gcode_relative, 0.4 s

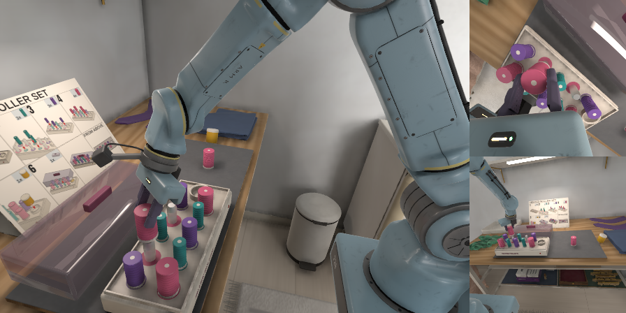R 587 57 175, 27 33 -90, 77 -64 -1, 36. Base. Camera 364 413 523, 13 -86 -50, -98 -19 7

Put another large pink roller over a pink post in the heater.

G91 G1 X-0.6 Y1.0 Z-23.7 A-0.4 B-0.6 C0.0 S27.4
